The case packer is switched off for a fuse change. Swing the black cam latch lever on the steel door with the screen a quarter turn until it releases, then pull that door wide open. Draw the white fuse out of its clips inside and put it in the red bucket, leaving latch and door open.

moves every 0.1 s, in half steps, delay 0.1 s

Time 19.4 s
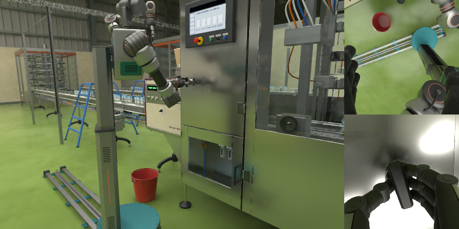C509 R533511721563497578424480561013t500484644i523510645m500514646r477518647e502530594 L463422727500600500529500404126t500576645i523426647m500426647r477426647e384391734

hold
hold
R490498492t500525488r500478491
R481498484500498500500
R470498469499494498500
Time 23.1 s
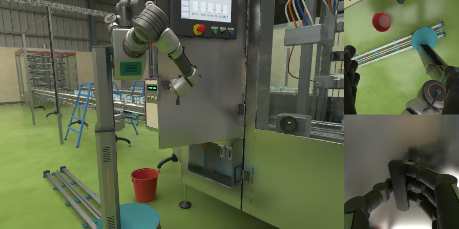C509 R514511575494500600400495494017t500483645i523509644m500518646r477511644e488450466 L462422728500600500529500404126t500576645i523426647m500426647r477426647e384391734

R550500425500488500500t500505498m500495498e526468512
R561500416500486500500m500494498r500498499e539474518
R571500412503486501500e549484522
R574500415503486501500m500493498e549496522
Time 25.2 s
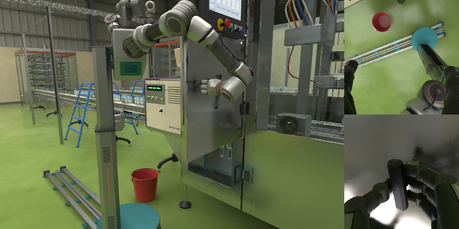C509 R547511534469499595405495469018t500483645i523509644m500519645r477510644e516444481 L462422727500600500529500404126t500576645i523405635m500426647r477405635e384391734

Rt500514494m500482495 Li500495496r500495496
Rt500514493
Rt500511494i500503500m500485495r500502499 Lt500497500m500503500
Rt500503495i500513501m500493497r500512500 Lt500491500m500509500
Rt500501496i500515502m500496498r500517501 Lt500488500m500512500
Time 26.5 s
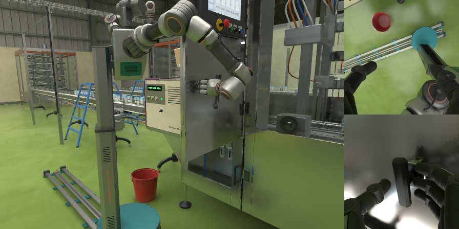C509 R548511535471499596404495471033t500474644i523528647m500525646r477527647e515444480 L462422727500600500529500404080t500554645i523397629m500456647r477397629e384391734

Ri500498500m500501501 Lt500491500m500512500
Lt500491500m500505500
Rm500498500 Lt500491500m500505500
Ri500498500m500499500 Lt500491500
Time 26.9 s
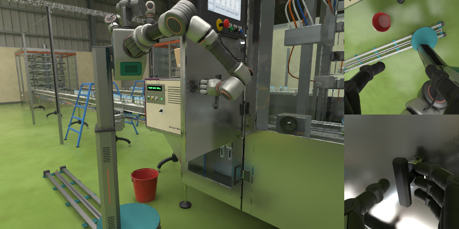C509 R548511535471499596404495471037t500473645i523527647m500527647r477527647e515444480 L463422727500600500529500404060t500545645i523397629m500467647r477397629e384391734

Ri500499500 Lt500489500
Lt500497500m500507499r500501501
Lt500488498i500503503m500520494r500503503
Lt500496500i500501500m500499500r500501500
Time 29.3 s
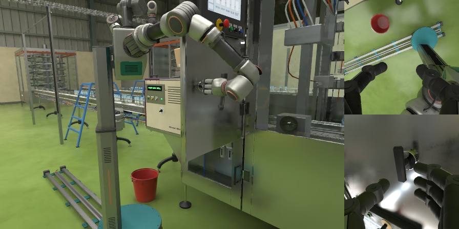C509 R551510516474500597404496474036t500473645i523526647m500526647r477527647e518446477 L469423724501600499525499403043t500531645i523397629m500471646r477397629e389391732

B526451460
B530449457
B531451458
B529456462
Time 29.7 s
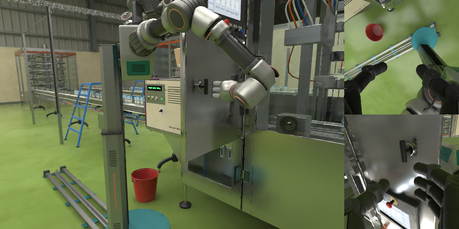C509 R557512481486499599401495486036t500473645i523526647m500526647r477527647e518446451 L501422697500600500513500401043t500531645i523397629m500471646r477397629e420391719

B526465468
B520475476
B511485486
hold
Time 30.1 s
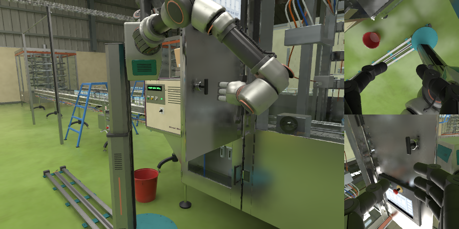C509 R559512459495499600400495495036t500473645i523526647m500526647r477527647e517446429 L523422678500600500504500400043t500531645i523397629m500471646r477397629e446391706

R493494507
hold
hold
hold
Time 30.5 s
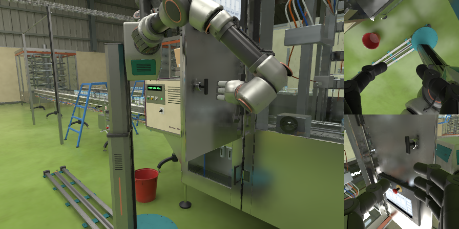C509 R558510460495499600400495495036t500473645i523526647m500526647r477527647e517446428 L521422680500600500504500400043t500531645i523397629m500471646r477397629e448391705

hold
hold
hold
hold
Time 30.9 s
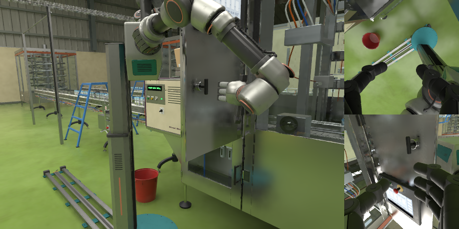C509 R559511458495499600400495495036t500473645i523526647m500526647r477527647e517446428 L523422678500600500504500400043t500531645i523397629m500471646r477397629e448391705

hold
L501502501
R501508499e500506500 L503506497e500506500
R501516496e500516500 L501514496e500514500
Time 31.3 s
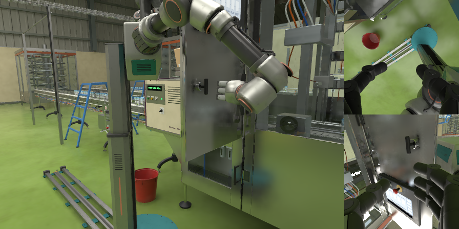C509 R558511459495499600400495495036t500473645i523526647m500526647r477527647e517446428 L522423679500600500504500400043t500531645i523397629m500471646r477397629e448391705

R500524497e500524500 L500522497e500524500
R499530501e500530500 L499530501e500530500
R500536503e500536500 L499538504e500536500
R501544501e504542501 L500544503e500542503
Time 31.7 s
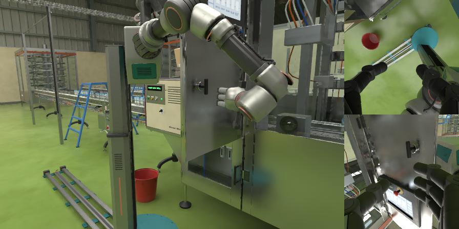C509 R558517459495499600400495495036t500473645i523526647m500526647r477527647e517451428 L522428679500600500504500400043t500531645i523397629m500471646r477397629e448396705

R501548499e504546501 L501548499e500544503
R501546499e503544500 L501546499e500542500
R500544500e500542500 L500542500e500542500
R500540500e500540500 L499540499e500542500
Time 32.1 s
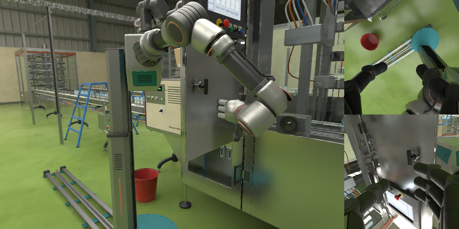C509 R558527459495499600400495495036t500473645i523526647m500526647r477527647e518460428 L523439679500600500504500400043t500531645i523397629m500471646r477397629e448405706

R500540500e500540500 L500540500e500540500
R500540500e500540500 L500542500e500540500
R500540500e499540499 L500540500e500540500
R500540500e500540500 L500540500e500540500
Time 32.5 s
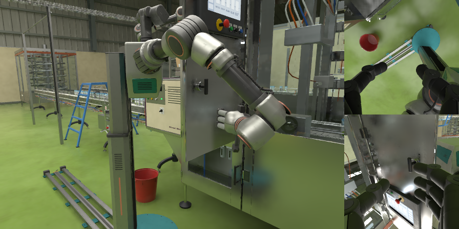C509 R558536459495499600400495495036t500473645i523526647m500526647r477527647e518469428 L522448679500600500504500400043t500531645i523397629m500471646r477397629e448414706

R500540500e500540500 L500538500e500540500
R500542500e500542500 L500540500e500540500
R500540500e500540500 L500540500e500540500
R500538500e500538500 L500538500e500540500
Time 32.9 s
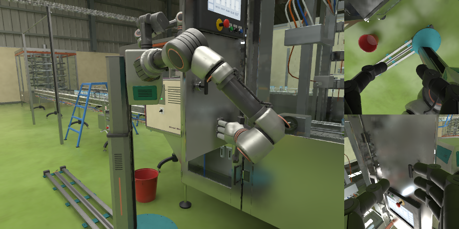C509 R558546459495499600400495495036t500473645i523526647m500526647r477527647e518479428 L522457679500600500504500400043t500531645i523397629m500471646r477397629e448423706

R500536500e499538499 L500536500e501540499
R500540500e499540499 L500540500e500540500
R500540500e500540500 L500540500e500540500
R500542500e501540501 L500542500e500540500
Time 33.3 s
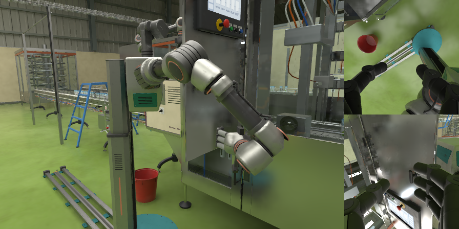C509 R558554459495499600400495495036t500473645i523526647m500526647r477527647e518487428 L522466679500600500504500400043t500531645i523397629m500471646r477397629e448432706

R500538500e500540500 L500540500e500540500
R500538500e500540500 L500540500e500540500
R500540500e500540500 L500540500e500540500
R500540500e500540500 L500540500e500540500
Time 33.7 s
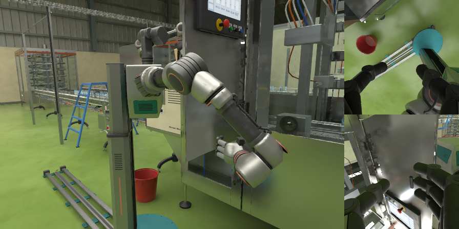C509 R558563459495499600400495495036t500473645i523526647m500526647r477527647e518496428 L523475679500600500504500400043t500531645i523397629m500471646r477397629e448441706

R500542500e500542500 L500540500e500540500
R500540500e500540500 L500538500e500540500
R500540500e500540500 L500540500e500540500
R500540500e500540500 L500542500e500540500
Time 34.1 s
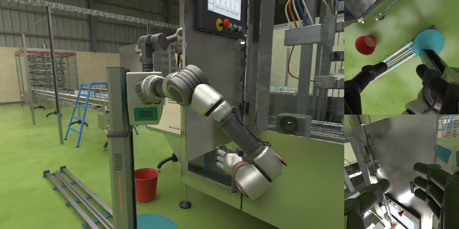C509 R558572459495499600400495495036t500473645i523526647m500526647r477527647e518505428 L523483679500600500504500400043t500531645i523397629m500471646r477397629e448450706

R500538500e499540499 L500538500e499540499
R500536500e497538500 L500536500e500540497
R500534500e496536499 L500534500e501538496
R500528500e494532497 L500528500e501534496
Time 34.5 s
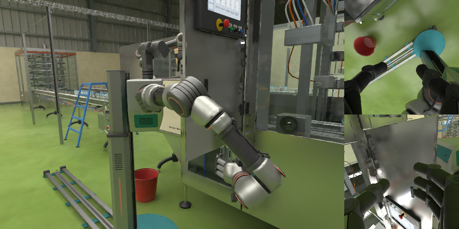C509 R558580459495499600400495495036t500473645i523526647m500526647r477527647e517514428 L523492679500600500504500400043t500531645i523397629m500471646r477397629e448459705

R500520500e496522499 L500520500e500522497
R500510500 L500510500e500510500
R500504500
hold
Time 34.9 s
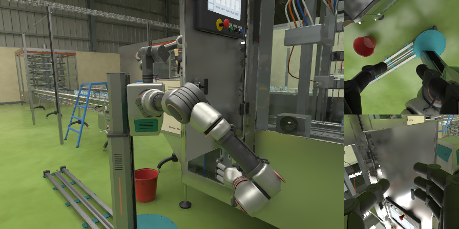C509 R558584459495499600400495495036t500473645i523526647m500526647r477527647e517518428 L523495679500600500504500400043t500531645i523397629m500471646r477397629e448464705

hold
L511516503503508489500
L523528505507514476500
L527530507507514470500
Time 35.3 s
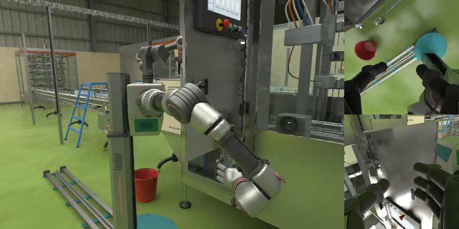C509 R558584459495499600400495495036t500473645i523526647m500526647r477527647e517519428 L525497679506600501500501400043t500531645i523397629m500471646r477397629e448465706

L530526507507512467500
L534524508505508466500
L538522507505506466500
L541520507504504465500
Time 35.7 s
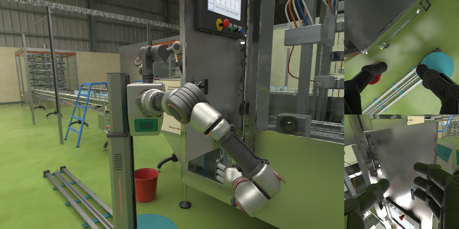C509 R558584459495499600400495495036t500473645i523526647m500526647r477527647e517519428 L532503681530595505493507400043t500531645i523397629m500471646r477397629e445474713

L544518507501500465500e490540524
L547516509500496466500
L551514511498494467500
L557514514495490468500
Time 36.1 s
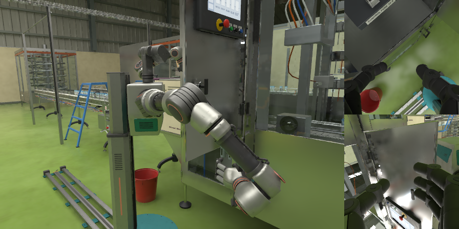C509 R558584459495499600400495495036t500473645i523526647m500526647r477527647e517519428 L543506683554584506496509401043t500531645i523397629m500471646r477397629e443483718

L561514518493486468500
L565514522493482470500
L568514528491478475500
L571514533491476477500
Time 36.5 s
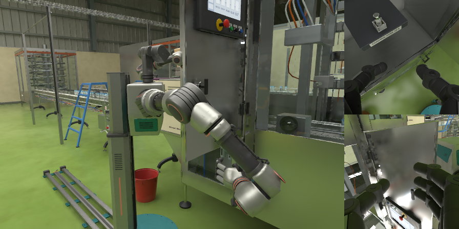C509 R558584459495499600400495495036t500473645i523526647m500526647r477527647e517519428 L557509687570571509509504400043t500531645i523397629m500471646r477397629e446488722

L574514539494472480500
L574516545497468483500
L573518552501466487500
L568518556507468490500
